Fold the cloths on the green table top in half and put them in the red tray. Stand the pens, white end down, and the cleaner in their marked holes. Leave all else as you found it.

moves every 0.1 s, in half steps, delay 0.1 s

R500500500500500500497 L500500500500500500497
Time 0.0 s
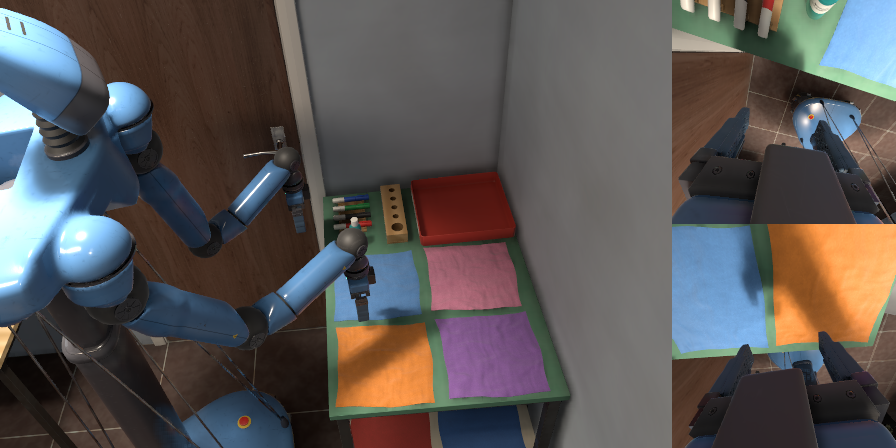C543 R482819514500600500516500401094e421770463 L436819600500600500515500401094e379784549

R502498498500498500500 L502498498500498500500
R504496496500496500495 L508498494500496500495
R508494494500494500500 L516496487500494500500
R514492490500490500497 L523494483500490500497
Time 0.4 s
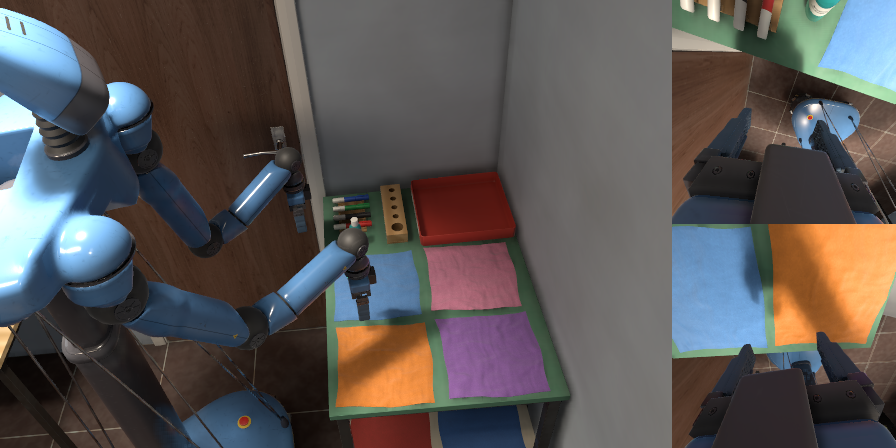C543 R483818514500600500518500402089e421770463 L438819599500600500518500402089e379784549

R519488485500486500500 L531492477500486500500
R523484483500482500500 L539492469500482500500
R529482479500480500500 L547492464500480500500
R531480477500476500495 L553490462500476500495
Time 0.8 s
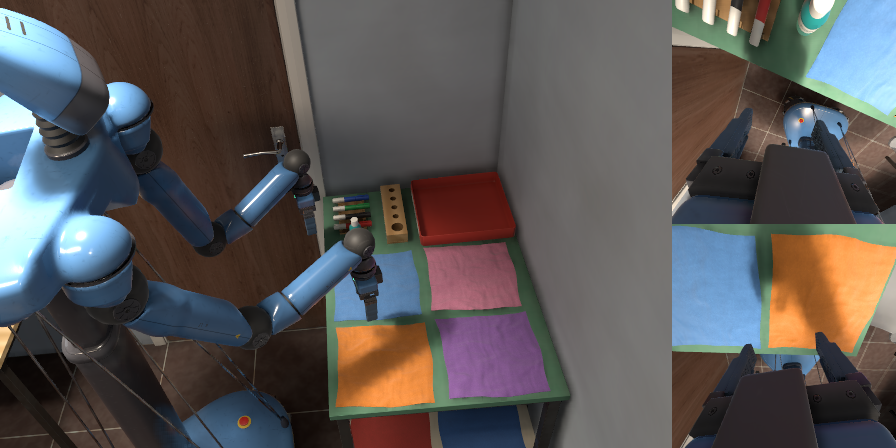C543 R487816510500600500529500404086e423769463 L445817593500600500529500404086e382784550

R533478475500474500500 L557488458500474498500
R535476475500474500500 L558488454500474498497
R537474473500472500500 L562486454500472498500
R537474471500470500495 L564486452500470500500
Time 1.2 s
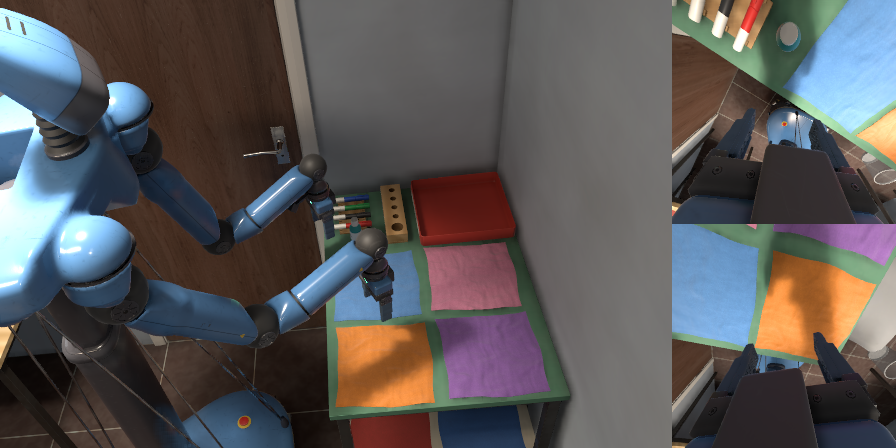C543 R495811505500600500547500412081e428767462 L458815583500600501547501412078e389782549

R539474471500470500500 L566484450498470500500
R539474473500470500497 L564482450498470498495
R537474473500470500500 L562480452500470498500
R535472473500472498500 L560480452500472500500
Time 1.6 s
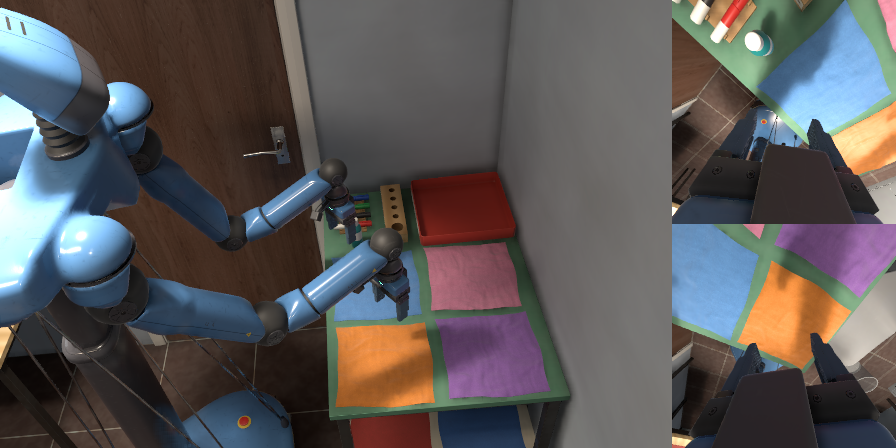C543 R503805498499600500566501425073e434763460 L472812573500600500566500425073e399779549

R533472475500474498500 L556480454500472500500
R531474477498474500495 L550478456498474500495
R529476477498474500500 L549478458498476500500
R527474479500476500500 L549476458500476498500
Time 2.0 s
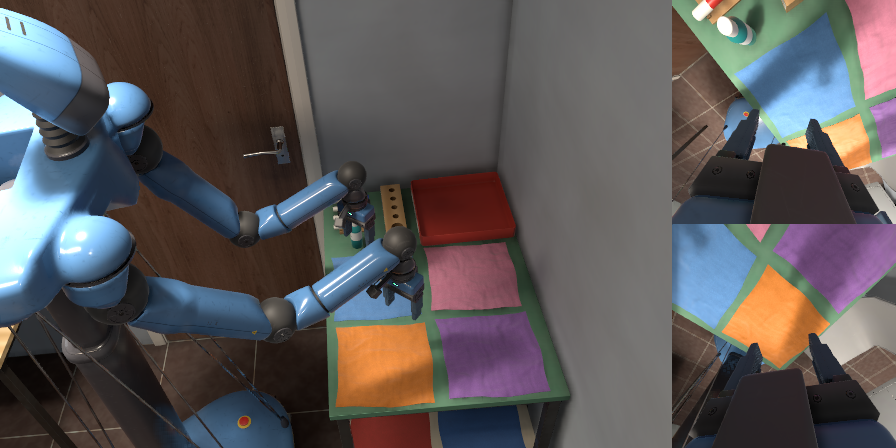C543 R511799493500600500580500440068e440759459 L484807562499600500580500440068e409774547

R527472479500474500500 L550472456500474498500
R529468477500472500496 L552466454500472500496
R531466475500472500500 L554460452500472500500
R531466475500472500500 L554458450500470500497
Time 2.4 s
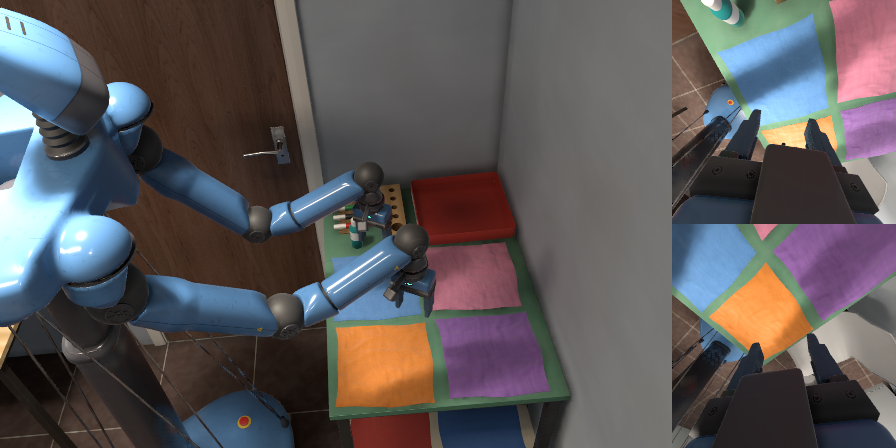C543 R517793488500600500591500458064e445754458 L496800553500600500591501458064e419768544

R531464475500470500500 L554456450500470498500
R531464475500470500495 L554454450500470498500
R529464477500472500500 L554452450500470500500
R529464477500472498500 L552452452500472500496
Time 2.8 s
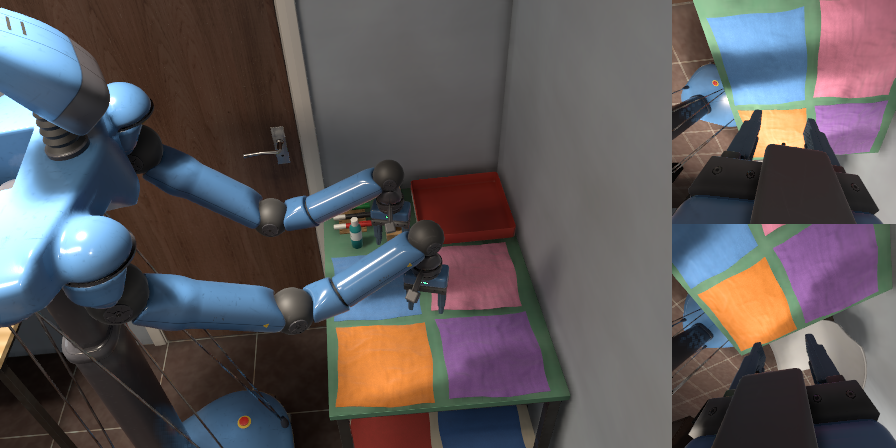C543 R524786482499600500598500479059e451748456 L508791542500600500598500480061e430758540

R527466477500472498500 L548452454500474498500
R525468479500474500496 L547454456498474498500
R523470481500476500500 L543458460498476500500
R521472483500478500500 L539462463500478500495
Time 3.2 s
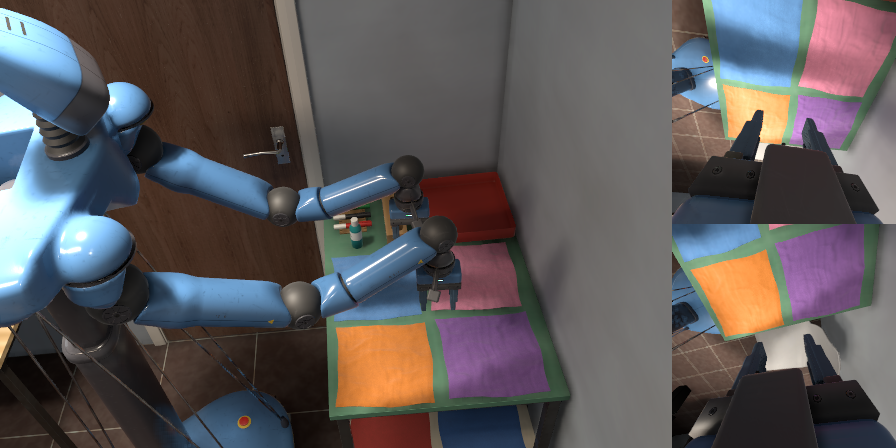C543 R530778478500600500600500500055e456742454 L519781532500600500600500500057e441746535

R517476485500482500500 L531466469500482498500
R514480490500486500495 L525470475500486498500
R510484492500490500500 L519478481500490500500
R506488494500492498500 L514486490500492500500
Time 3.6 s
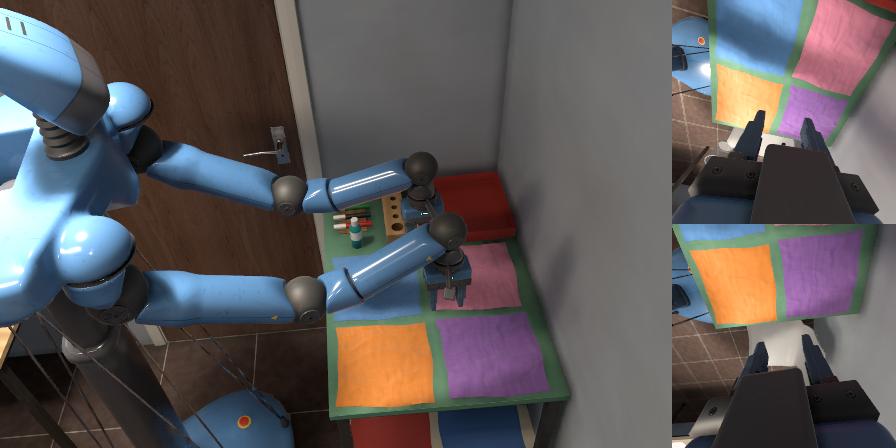C543 R534774475500600500599500513050e459736453 L525774525500600500599500513052e447734531

R502494498 L506492494
R500498500 L502496498500500500497
L500500500500500500497
hold
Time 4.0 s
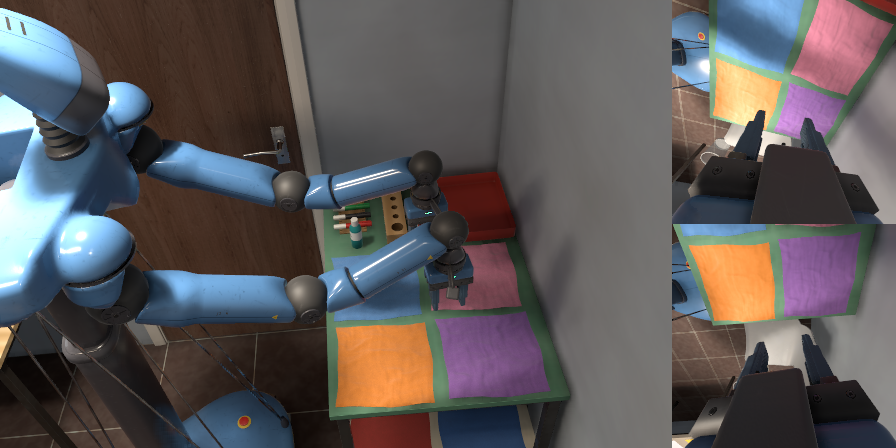C543 R534773474500600500599500516050e460735453 L527773524500600500599500515052e449730530

hold
L498498500500500500497
hold
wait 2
L500500500 B501500499
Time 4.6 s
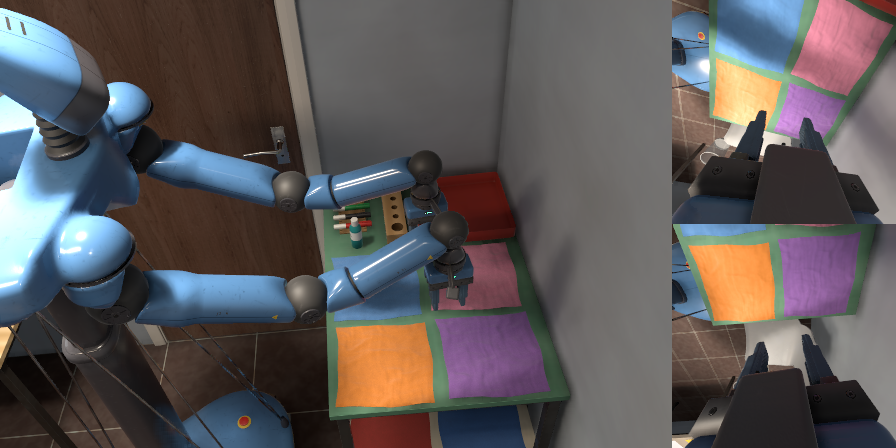C543 R534773474500600500599500515050e460735453 L526773524500600500599500516049e449730530

B504501498
B509502496
B514503495
B518503493
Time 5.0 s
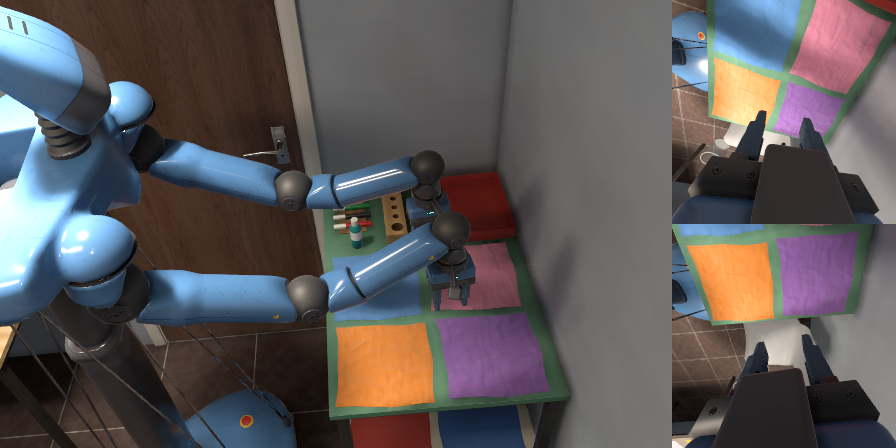C543 R536772473501600500599499515050e461736453 L529772523500600500599500515049e451730530

B521504491
B523505490
B525505489
B526505489
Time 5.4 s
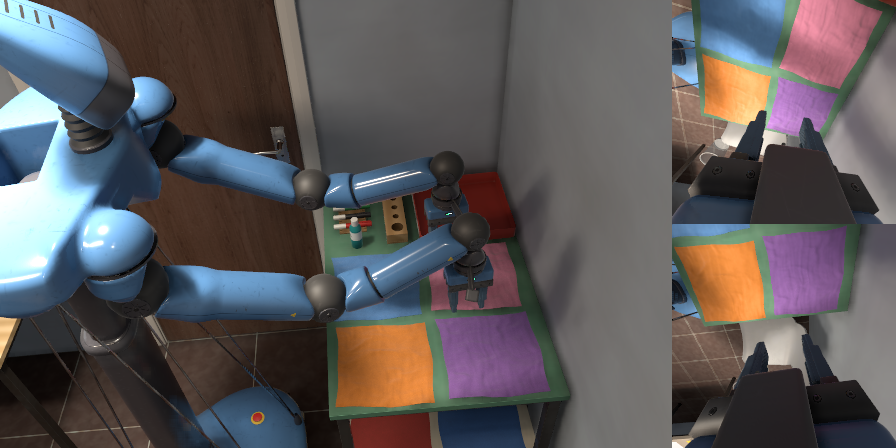C543 R546773472500600500599500512050e469736453 L540773522500600500599500512049e460730531

B526505488
B526505488
B526505489
R500500500 B524505490
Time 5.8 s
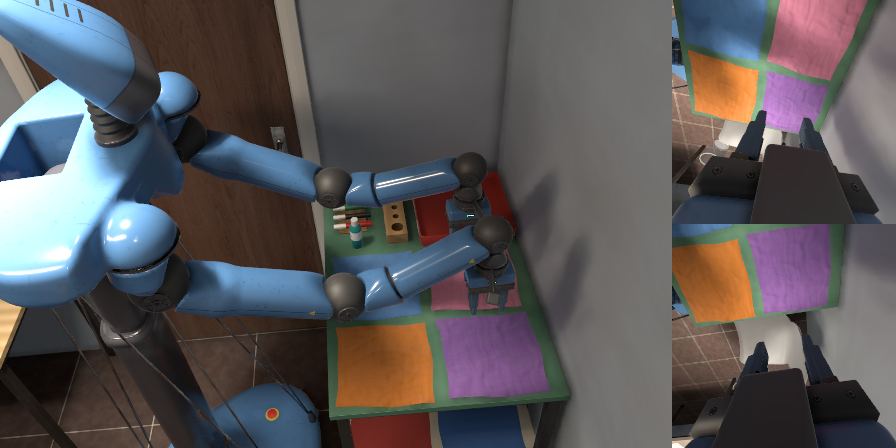C543 R556773469500600500600500508050e479736453 L552773519500600500600500508049e473730531

B521504491
B518503492
R496496500500500500500 B515503493
R496496498 B511502495
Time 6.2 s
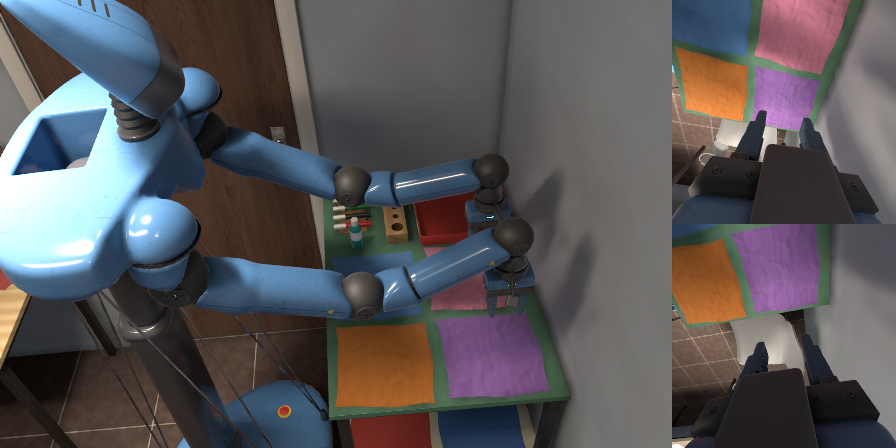C543 R565773467500600500600500506050e488735453 L562773517499600500600501506049e484730531

B507501497
hold
hold
hold
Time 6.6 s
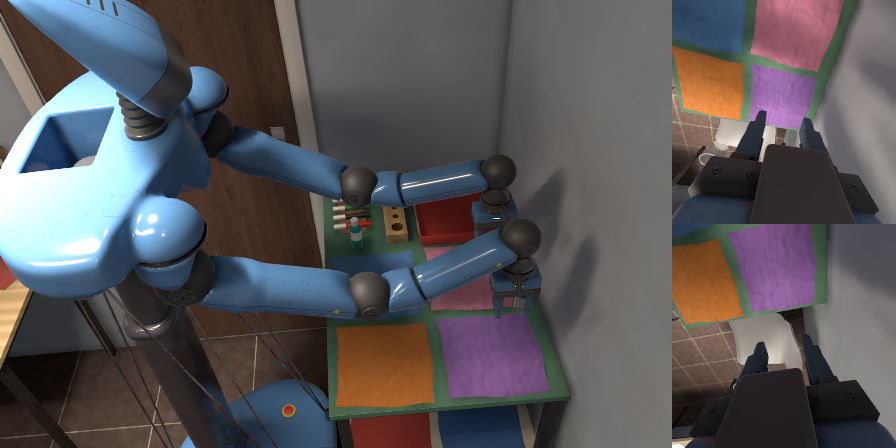C543 R567773466500600500600500505050e491735452 L565773516499600500600500505049e488730530

hold
hold
hold
hold
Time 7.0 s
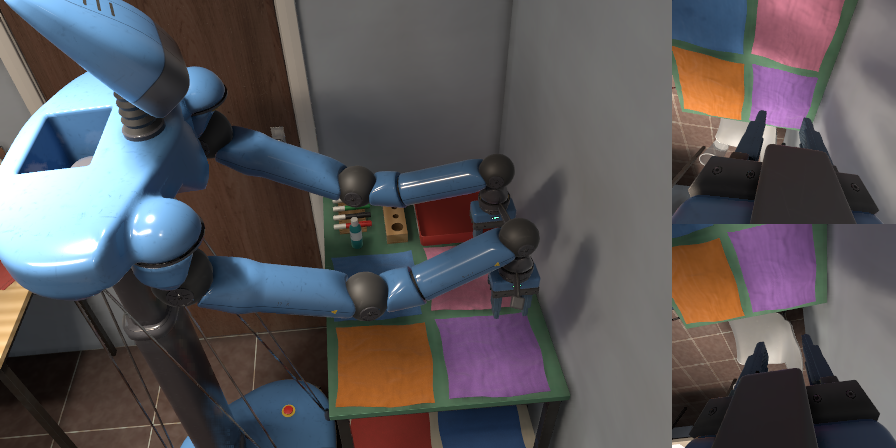C543 R566772466500600500600500505050e491735452 L564773516500600500600500505049e487730530

R500502500 L500502500
R498508500e500510500 L498508500e500510500
R498518500e500520500 L498518500e500520500
R498528500e500530500 L498528500e500530500
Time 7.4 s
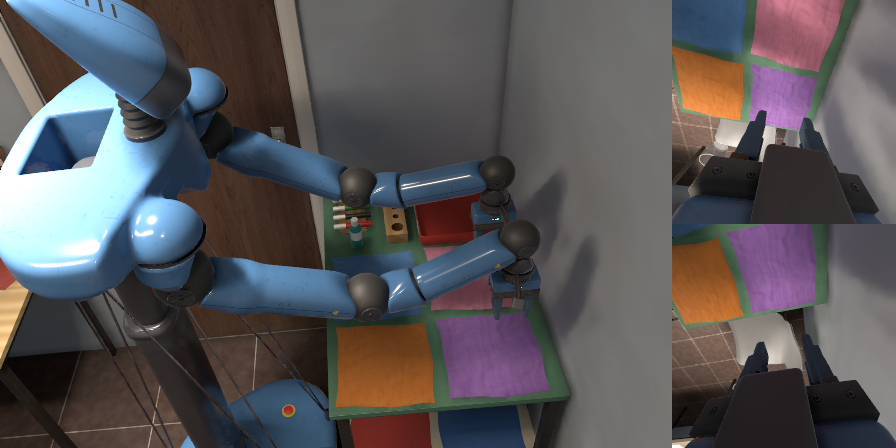C543 R567774466500600500600500505050e491736452 L564774516500600500600500505049e487731530

R500536500e500536500 L500536500e500536500
R500544500e500542500 L500544500e500540500
R500548500e500542500 L500548500e500542500
R500546500e500542500 L500546500e500542500
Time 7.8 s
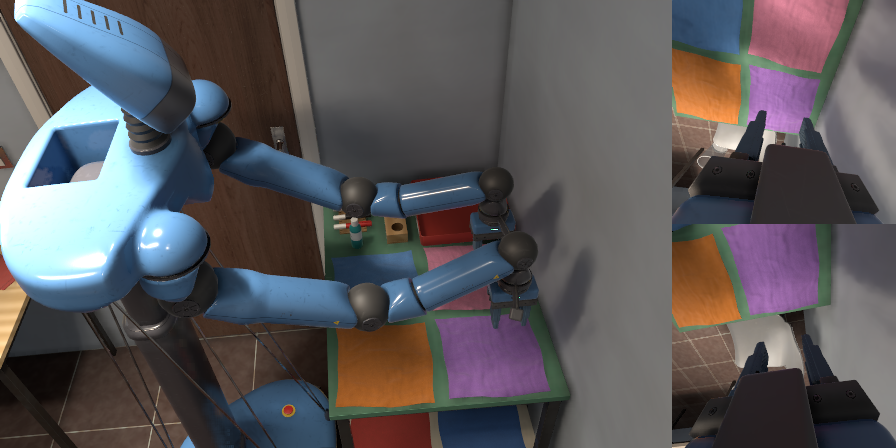C543 R567783466500600500600500505050e490744452 L564783516500600500600500505049e487738530

R498540500e500542500 L500540500e500542500
R498540500e500542500 L498540500e500542500
R500538500e500540500 L498538500e500540500
R500540500e500540500 L500540500e500540500
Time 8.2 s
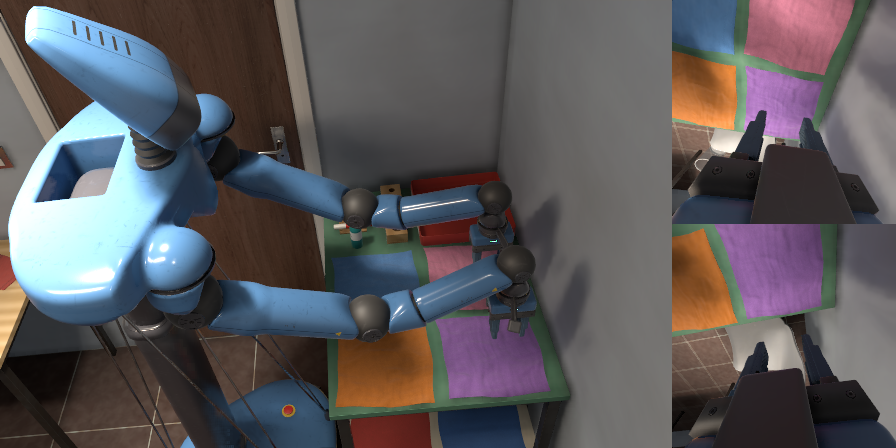C543 R567793466500600500600500505050e490753452 L564793516500600500600500505049e487748530

R500542500e500542500 L500540500e500540500
R498540500e500542500 L500538500e500542500
R498540500e500542500 L500540500e500542500
R500538500e500540500 L498538500e500542500
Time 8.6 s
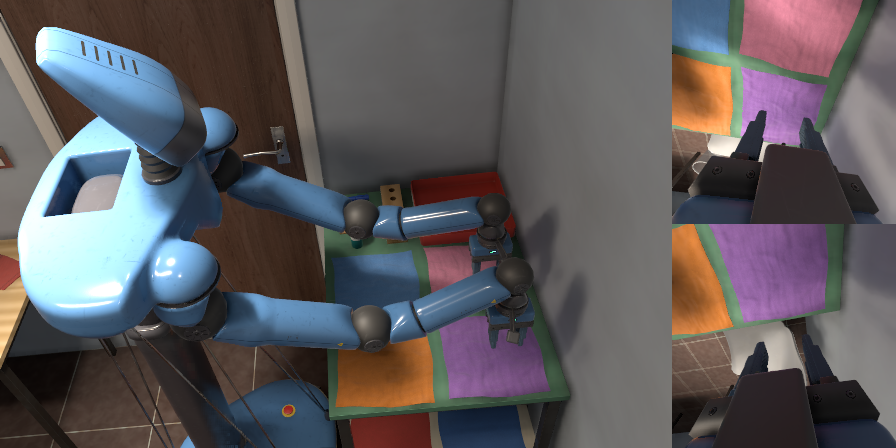C543 R567802466500600500600500505050e490762452 L564802516500600500600500505049e487757530

R500540500e500540500 L498540500e500542500
R500542500e500542500 L500542500e500542500
R498542500e500544500 L500544500e500542500
R498540500e500542500 L500542500e500542500
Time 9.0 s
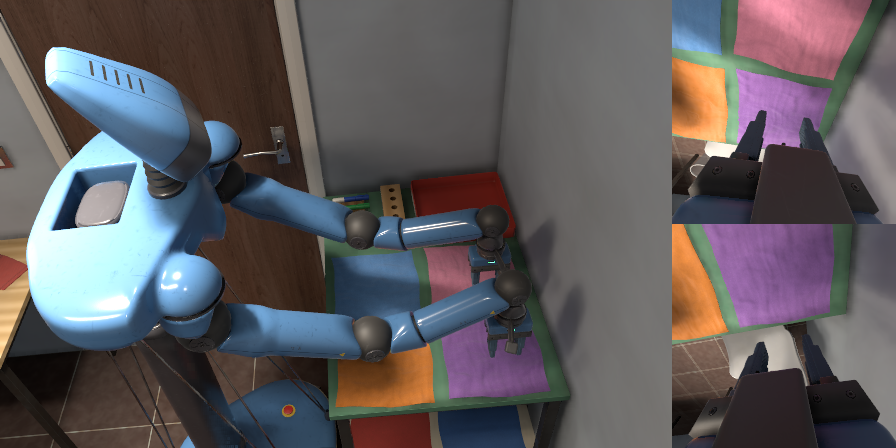C543 R567811466500600500600500505050e490771452 L564811516500600500600500505049e487766530

R500540500e500540500 L498540500e500542500
R500538500e500540500 L498538500e500540500
R500536500e500540500 L500536500e500538500
R498538500e500540500 L500538500e500540500
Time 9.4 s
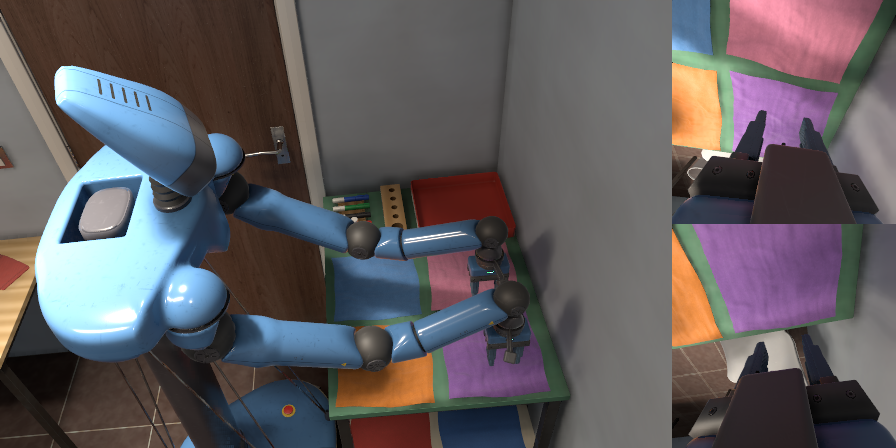C543 R567820466500600500600500505050e490780452 L564820516500600500600500505049e487775530

R498540500e500540500 L500540500e500540500
R500540500e500540500 L500538500e500540500
R500538500e500540500 L498538500e500542500
R500534500e502538500 L498534500e500540500
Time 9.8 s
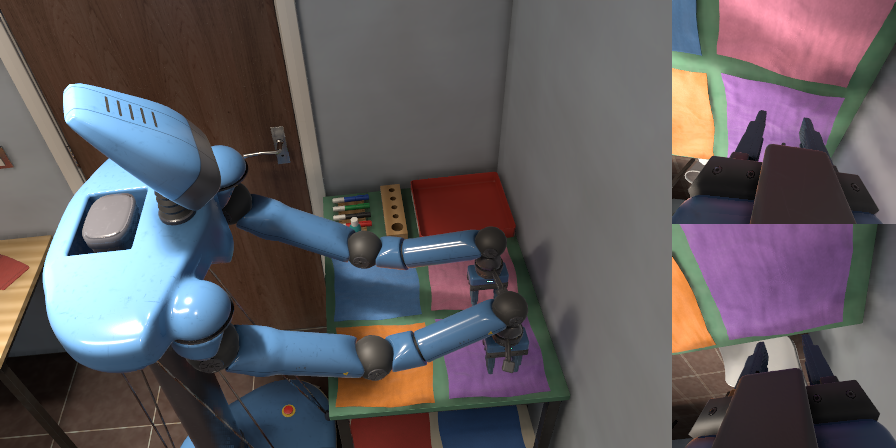C543 R567829466500600500600500505050e490789452 L564829516500600500600500505049e487784530

R500526500e502536500 L500526500e502536500
R500516500e502524500 L500516500e502524500
R500506500
hold
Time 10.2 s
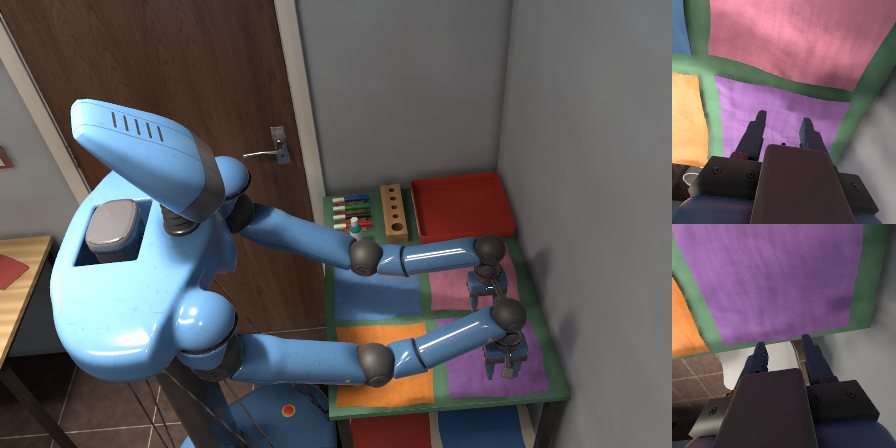C543 R567834466500600500600500505050e491797452 L564834516500600500600500505049e488791530

hold
hold
L500502500
hold
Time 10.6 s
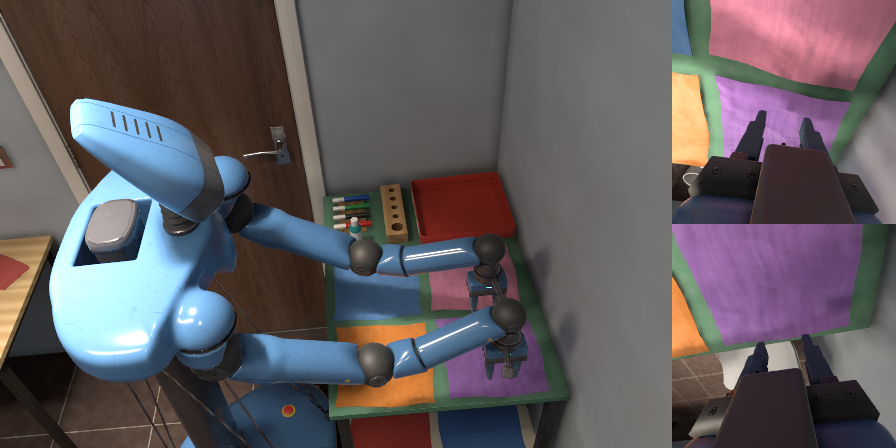C543 R567834466500600500600500505050e491797452 L564834516500600500600500505049e487791530

R498506500 L500508500
R498514500 L500514500
R498526502 L500526500
R498538502 L500536500
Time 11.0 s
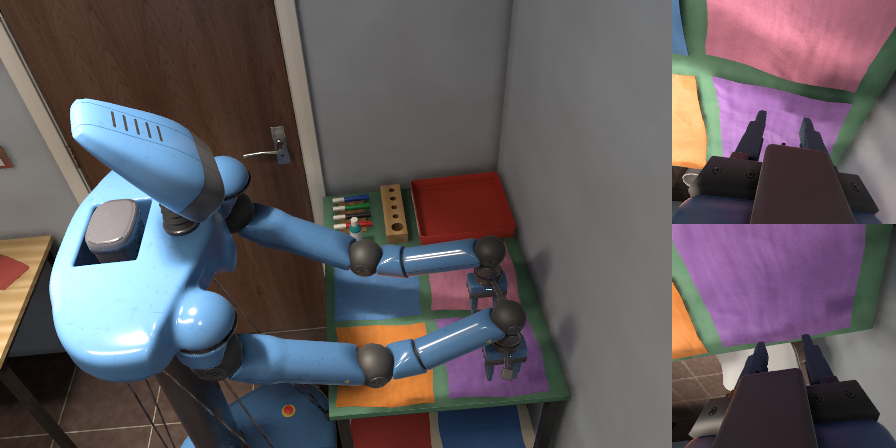C543 R567836466500600500600500505050e490797452 L564836516500600500600500505049e487792530

R498544502 L500544500
R498544502 L500546500
R498538502 L500538500
R498532502 L500530502
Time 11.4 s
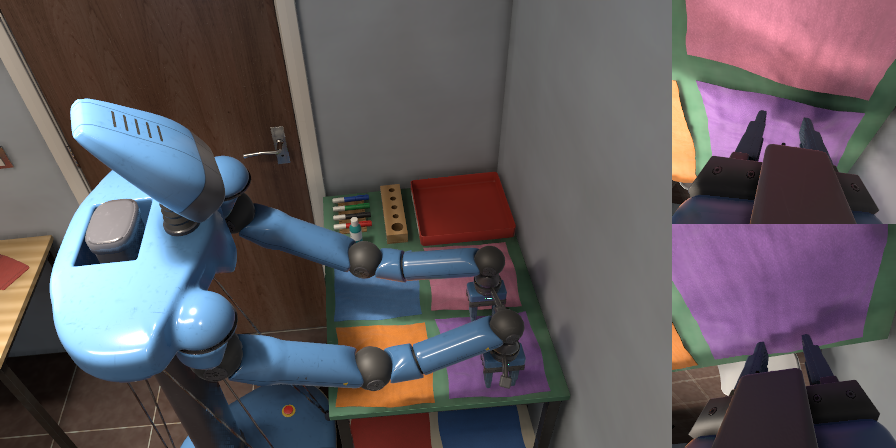C543 R566846466500600500600500505050e489800452 L565846516499600500600501505049e487794531

R500524502 L500524502
R500516500 L500518500
R500512500 L500512500
R500510500 L500510500
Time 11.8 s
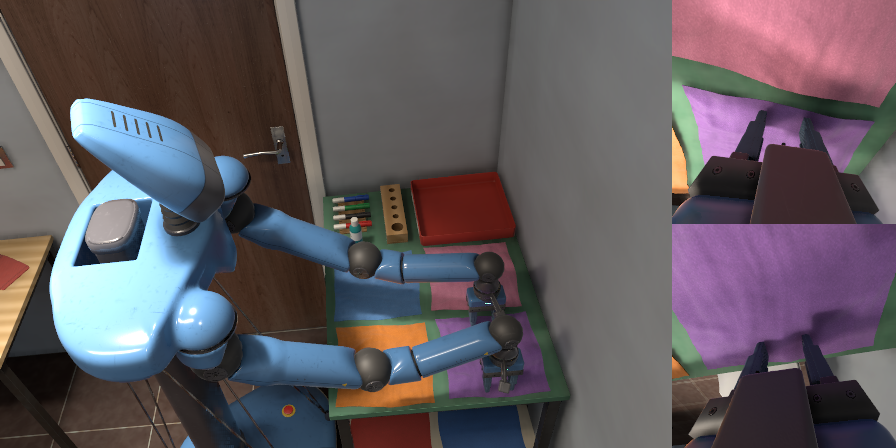C543 R566850466500600500600500505050e488801452 L565851516500600500600500505049e486794531

R498508500 L500508500
L498506500500502500500
R500506500
hold
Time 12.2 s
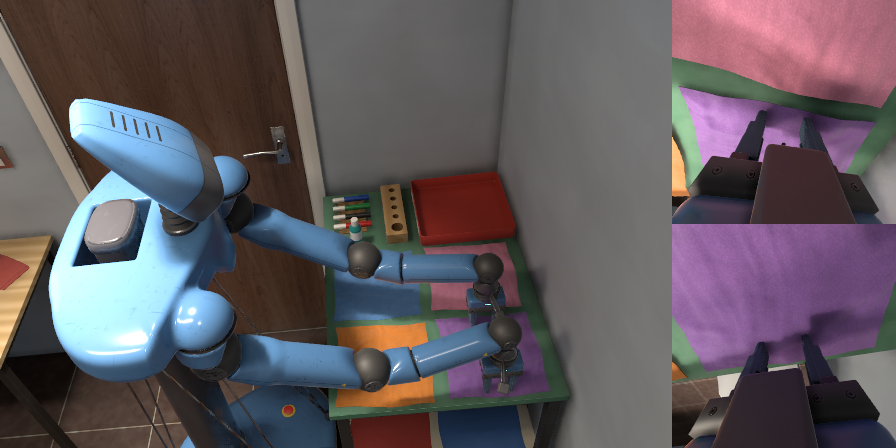C543 R566851466500600500600500505049e488802452 L565851516500600500600500504049e486794531

hold
R500506500500502500493 L500506500500500500493
hold
R500506500500500500493
hold
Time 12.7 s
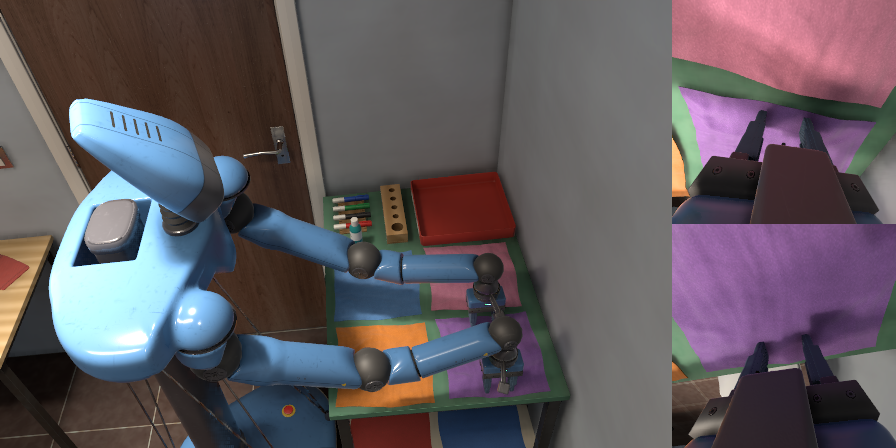C543 R566851466500600500600500504049e488801452 L565851516500600500600500505044e486794531

hold
hold
R502506500500500500492 L500506500498500500493
hold
